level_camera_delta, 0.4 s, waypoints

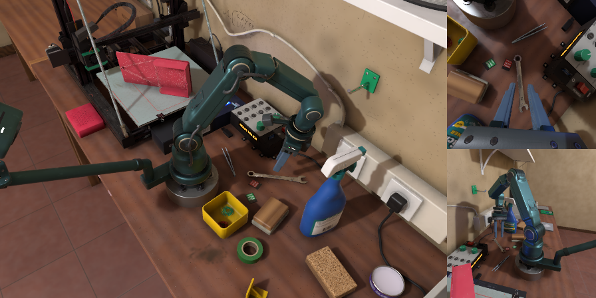R 156 748 667, -19 97 16, 32 -9 94, 26. Camera 821, 0 72 69, 100 0 0

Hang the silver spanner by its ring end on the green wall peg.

R489558506497489501500
